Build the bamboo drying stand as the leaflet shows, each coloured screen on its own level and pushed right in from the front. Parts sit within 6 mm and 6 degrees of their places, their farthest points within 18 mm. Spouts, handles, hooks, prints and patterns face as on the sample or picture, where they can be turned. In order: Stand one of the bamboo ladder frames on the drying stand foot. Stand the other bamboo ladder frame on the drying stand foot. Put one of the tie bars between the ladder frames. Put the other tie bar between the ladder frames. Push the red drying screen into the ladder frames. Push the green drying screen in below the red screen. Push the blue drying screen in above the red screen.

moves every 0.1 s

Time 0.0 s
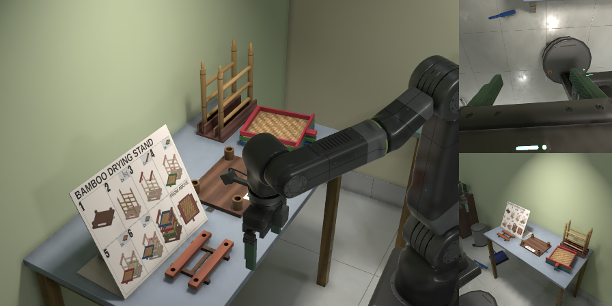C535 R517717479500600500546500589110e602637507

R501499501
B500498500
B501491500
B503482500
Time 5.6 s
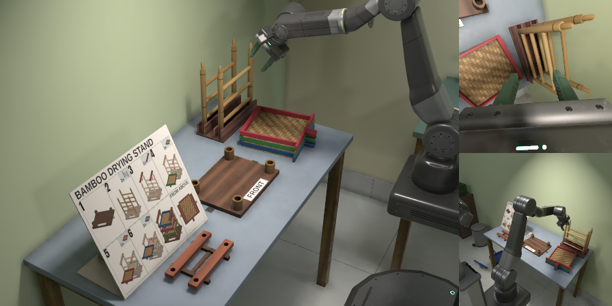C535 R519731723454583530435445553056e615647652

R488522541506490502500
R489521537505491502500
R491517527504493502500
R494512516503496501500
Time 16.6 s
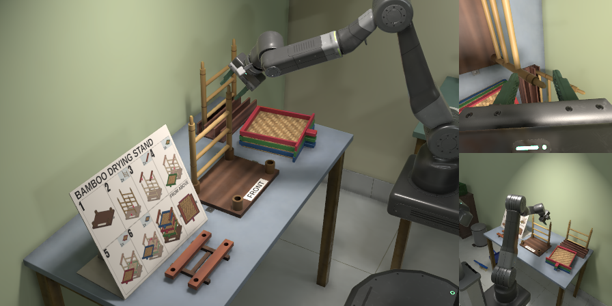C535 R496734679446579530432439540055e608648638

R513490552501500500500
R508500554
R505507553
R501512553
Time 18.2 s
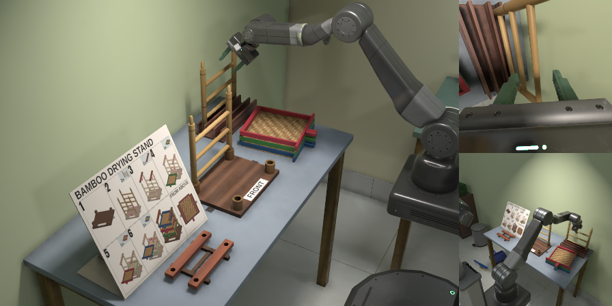C535 R493749753446578530432438539055e589673675

hold
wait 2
R500499498
hold
R500499498
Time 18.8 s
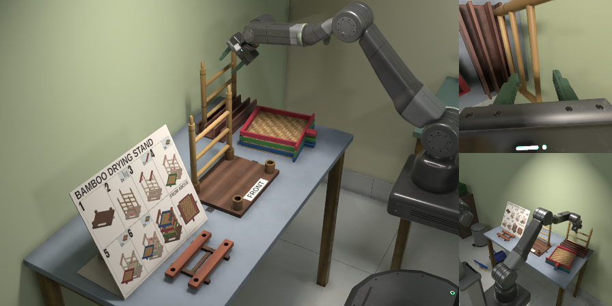C535 R493749753446578530432438539055e589673675

hold
hold
hold
R498504501
R494510504
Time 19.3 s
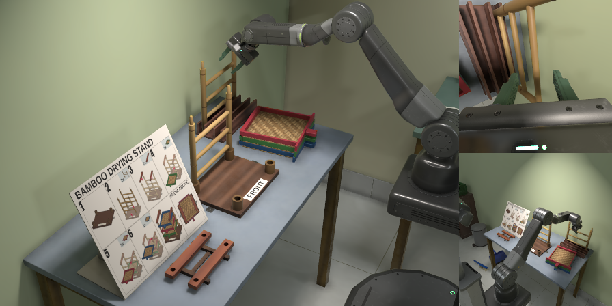C535 R493749753446578530432438539055e589674675

R488518507
R484523509
R483526510
R484523510501500500460
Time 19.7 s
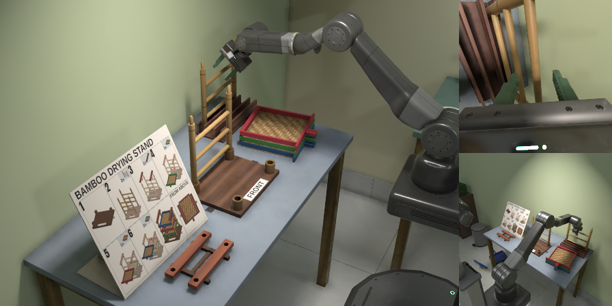C535 R487758756446579530432438539055e582684679

R488517507501500501460
R492512504500500501460
R497505502
R500501500500500500460
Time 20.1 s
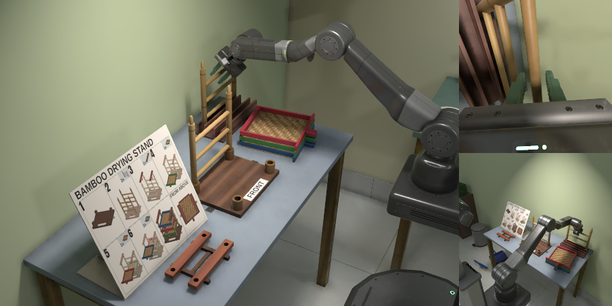C535 R482765760446578530432438539022e579691681

R501498499501500500479
hold
hold
hold
hold
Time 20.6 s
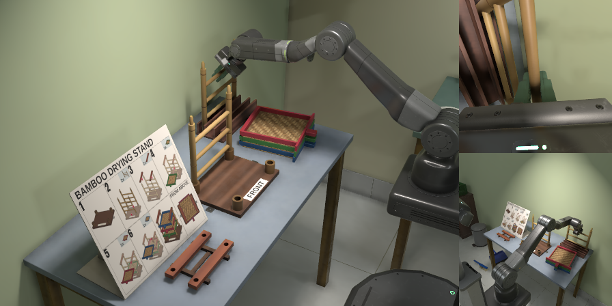C535 R482765759446578531432438539014e579691681

R500492499
R500482499
R501471499
R503466498
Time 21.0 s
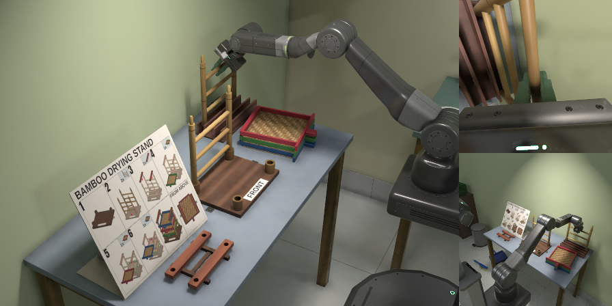C535 R482757759446578531432438538014e580689680

R510470494
R519478487
R529482478
R536482471499501500500
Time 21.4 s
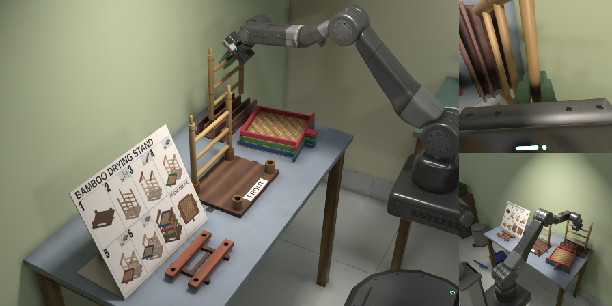C535 R491748753446578531432437538014e587676676

R539483467
R538485465
R536487462
R534488460
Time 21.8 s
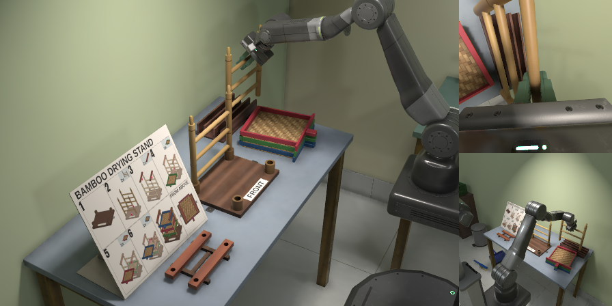C535 R507742738446578531433437539014e601659665

R531488457
R527489455
R522490452
R516492450
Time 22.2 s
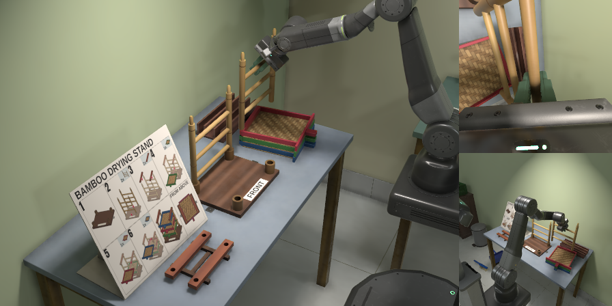C535 R517738721446578531433438539014e613648653

R510495448
R504498447
R497500447
R493502447
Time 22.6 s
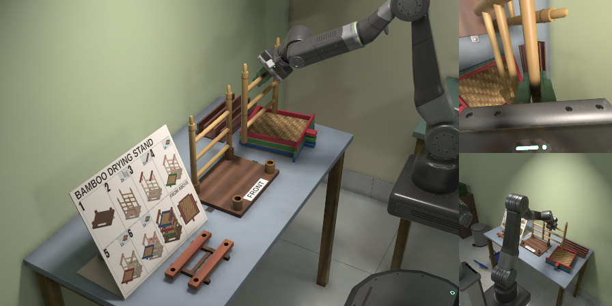C535 R518737695446578531432438539014e619643642

R490505448
R488507449
R488510449
R490512449
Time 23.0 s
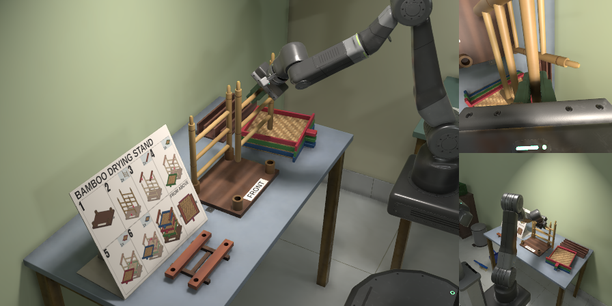C535 R513741673446578531432438539014e618643635

R494514449
R497516450
R500515453
R503514458
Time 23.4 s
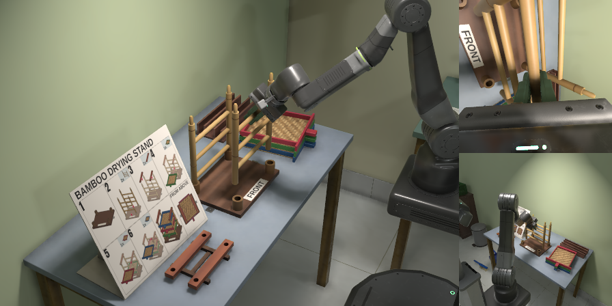C535 R512747652446578531432438539014e614645628

R504511468
R503508479
R503503491
R502500498
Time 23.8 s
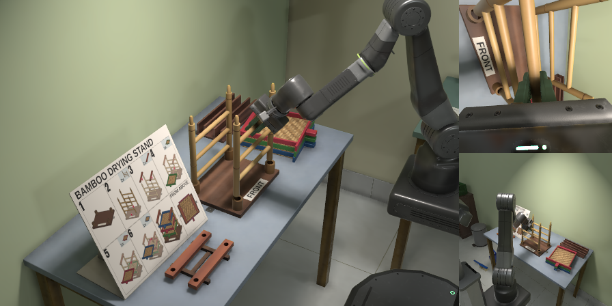C535 R512751644446578531432438539014e613645625

hold
hold
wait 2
R502499502
hold
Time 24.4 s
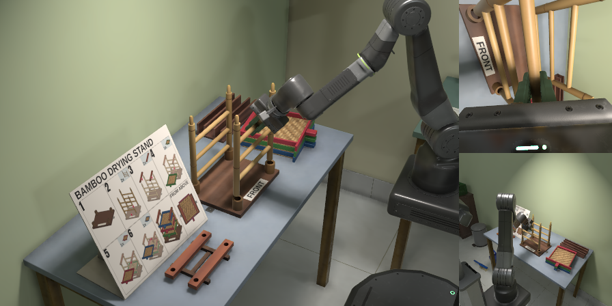C535 R512751645446578531432438539014e613645625

hold
hold
R502504500500499499500
R503509500
R503511501
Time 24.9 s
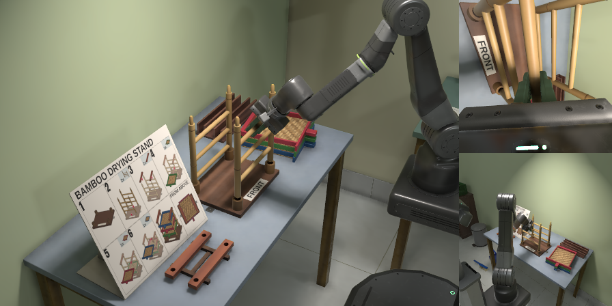C535 R513752645447579531431438539014e612646625

R502511501
R501514500
R501517500
R501520501
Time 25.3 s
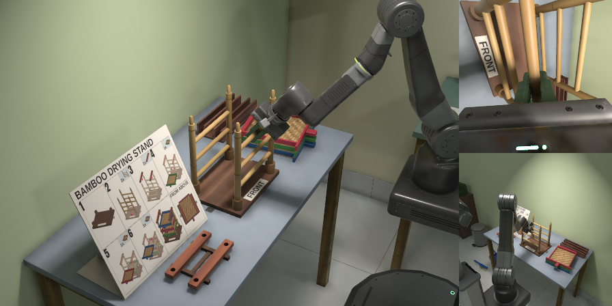C535 R513758645446579530432438539014e608647626

R500522501
R500521501
R501518501
R501512501
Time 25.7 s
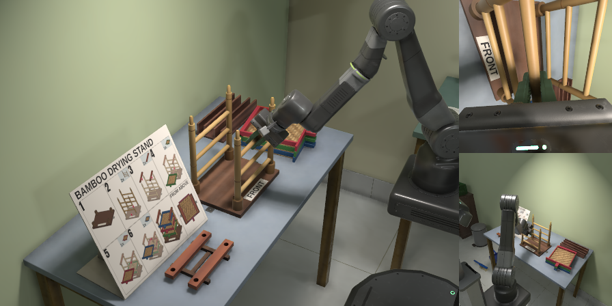C535 R513764645446578531432438539014e604650627

R501511501
hold
R500511501
hold
R500508501
R500505501500500499527
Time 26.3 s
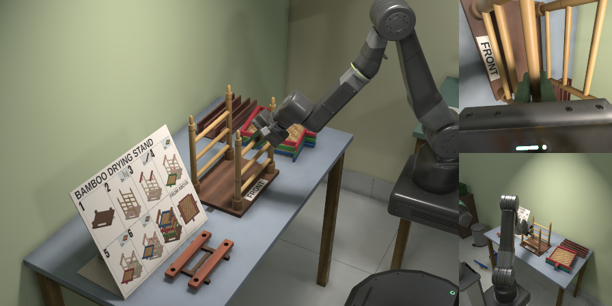C535 R513764645446578531432437539014e604650627

R500502501
R501500501
R501499500500500500500
hold
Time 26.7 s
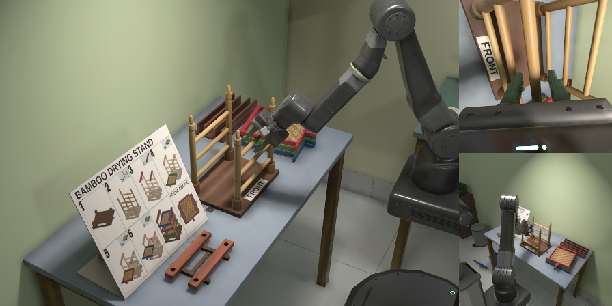C535 R513764645446578531432438539041e605650627

hold
R501499501
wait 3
R505493498
R510487495500500500516
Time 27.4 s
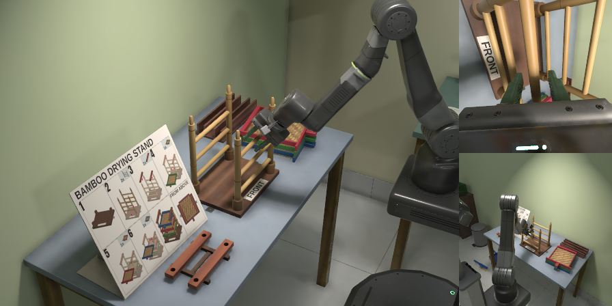C535 R513763644446578531432438539041e606649626

R515480491
R517478487499499500500
R515483476497498499500
R510491465496498498500
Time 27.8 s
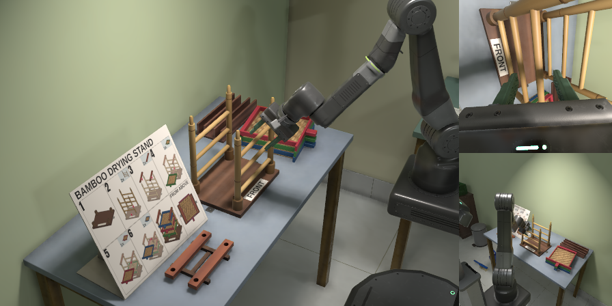C535 R520755638446579528431439539057e615644624

R505498454494497497500
R502503448492497496500
R498508447491497495500
R493512448490498495500
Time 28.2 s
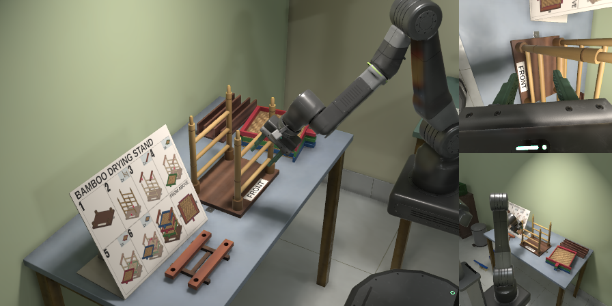C535 R520756614450585516426449543057e616645616

R489516450489498495500
R485519453489498494500
R481523456489498494500
R478526460488499495500
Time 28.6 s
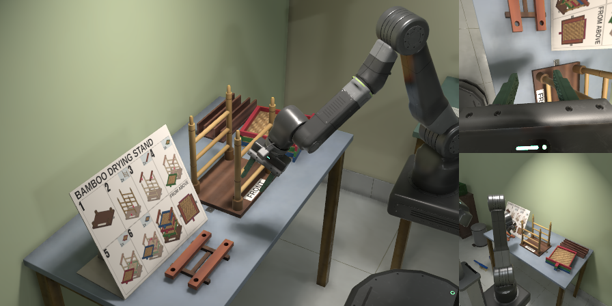C535 R512766593457590500421462548057e607651608

R476528464487499495500
R474529467487499494500
R472531469487499494500
R472532470487498495500
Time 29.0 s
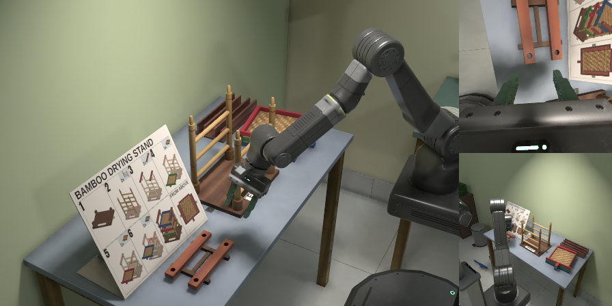C535 R502777581464592485418477552057e592663602

R473531470487498495500
R475530469488497495500
R478529468488497495500
R482526470489497496500
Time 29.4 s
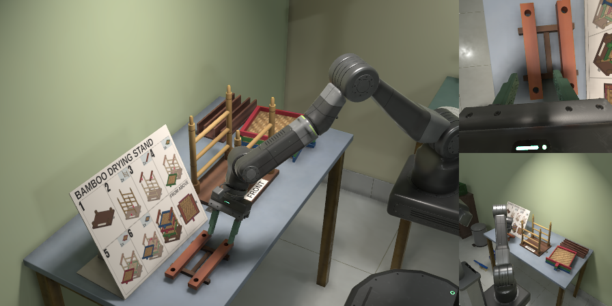C535 R489793565474590465414495551057e578679598

R489520478492497497500
R495513486495498498500
R498505493
hold
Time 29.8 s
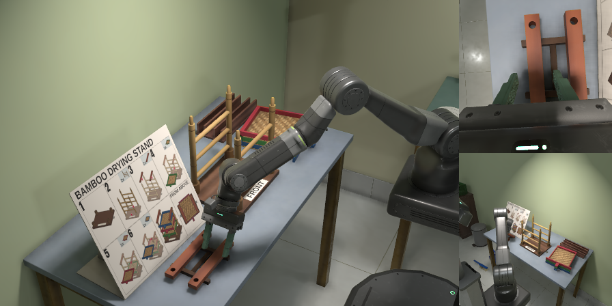C535 R487798559477588459413500549057e573687596

hold
hold
R500504499
R499510496
R497516493
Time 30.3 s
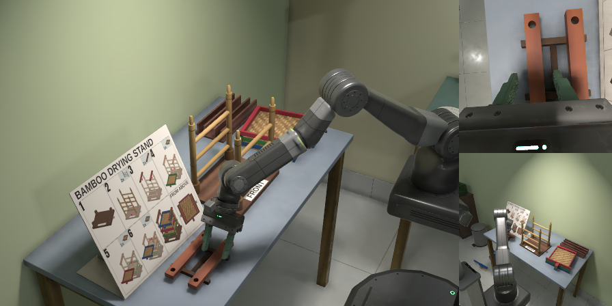C535 R486800559477588459413500550057e572689595

R496518492500500500460
R496516493500500500460
R498511494500500501460
R500505497
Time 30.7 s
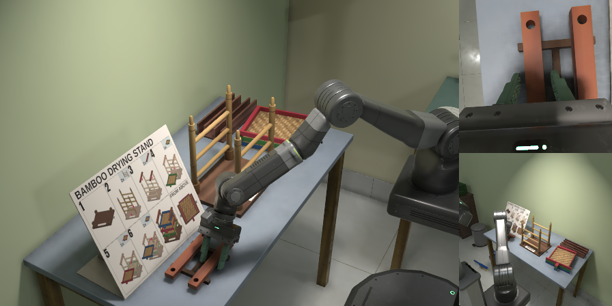C535 R484807556477588459413500550049e569696593

R501501499500500500462
hold
hold
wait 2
R501491500
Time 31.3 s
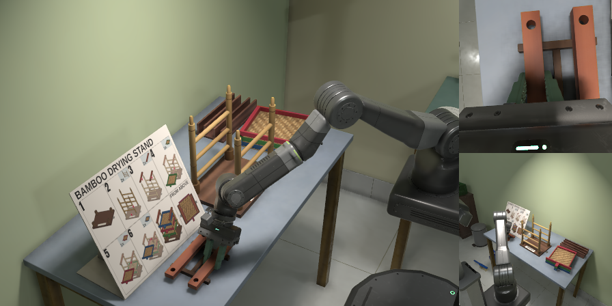C535 R484807555477588459413500550028e569696593

R501480501500501500500
R499465504500504500500
R497456507500508500500
R494452512500513500500
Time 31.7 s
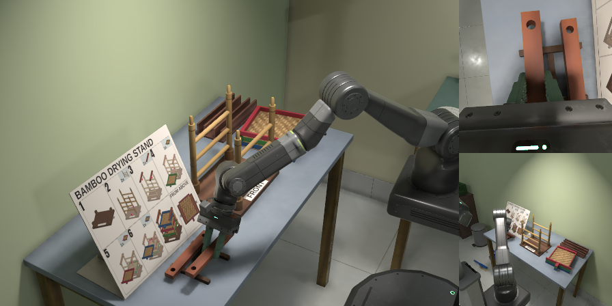C535 R483795557474588461416500555028e573688594

R493454516500517501500
R493456519500519501500
R493458520500520500500
R494461522500520500500
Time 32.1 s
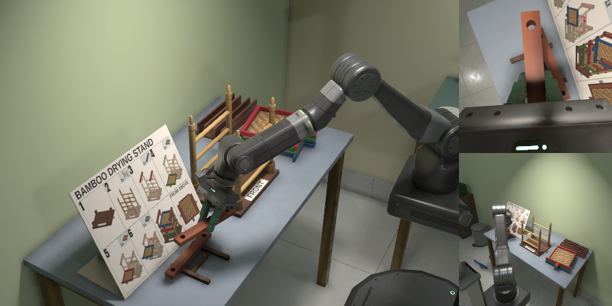C535 R480776564465588469434500575028e580677598

R494462522500519500500
R496463523500519500500
R497465525500520500500
R498467526500520501500
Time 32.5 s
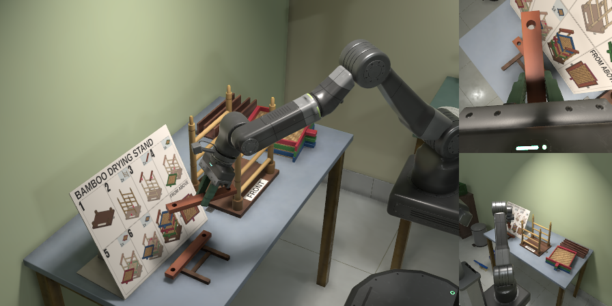C535 R477761574457588480459500591028e585669601

R498468527501519501500
R500469528500519500500
R501470530500520500500
R503472533500520500500
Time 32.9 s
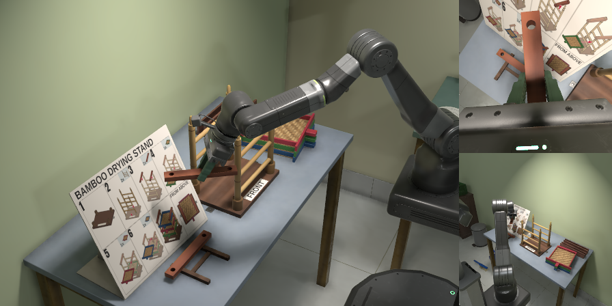C535 R477748586453588494487500599028e590664604

R504473535500519500500
R506475539500519500500
R508477541500519500500
R510480544500519500500
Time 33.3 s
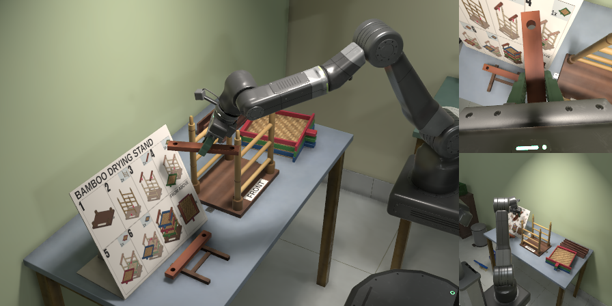C535 R478738600453588506512500599028e594659610

R512481547501520500500
R513485548501519500500
R513488545500517501500
R511492535500513501500
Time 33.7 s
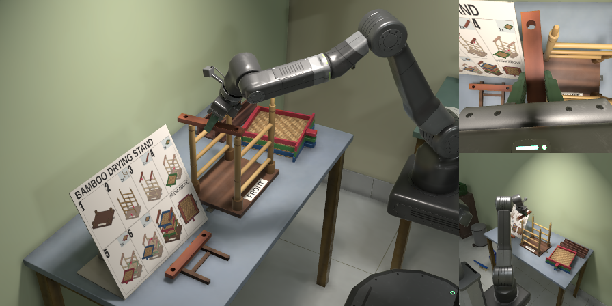C535 R483731622457588520542500591028e597655616

R508495522500509500500
R504497510
R502498503
hold
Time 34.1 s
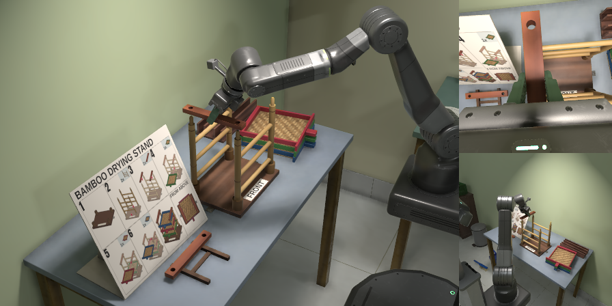C535 R485730628459588523550500587028e598655618

hold
R501505500
R501511500
R501514501501500499500
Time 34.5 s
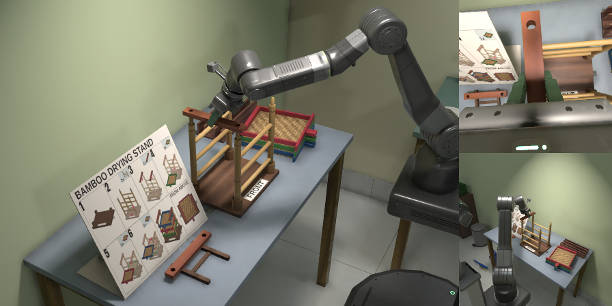C535 R485733628459588524549500587028e597655617

R502514501
R502516501500500500500
R501518501
R500520502
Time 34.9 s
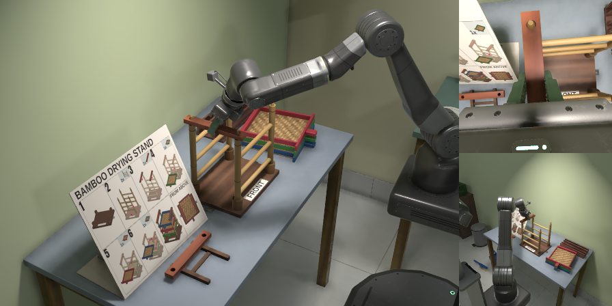C535 R485740628460589524549499587028e595657617

R500517502
R501513502
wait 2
R501510502
R501507501
